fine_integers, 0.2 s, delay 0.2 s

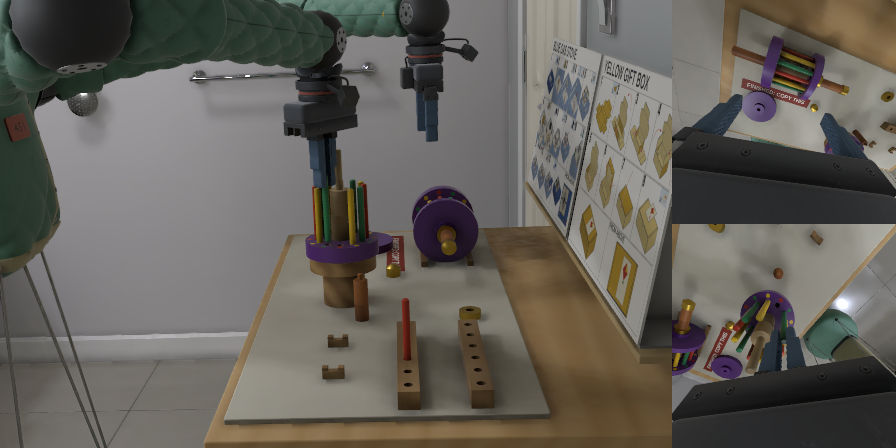R 668 -219 220, 0 0 -100, -74 -67 0, 8. L 864 56 242, 0 0 -100, 0 -100 0, 110. Camera 647 -1591 509, 2 97 -26, 100 -4 -5
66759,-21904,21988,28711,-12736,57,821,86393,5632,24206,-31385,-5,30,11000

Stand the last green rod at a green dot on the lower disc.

66770,-21790,21833,28754,-12746,11,0,86379,5715,24209,-31402,3,33,11000
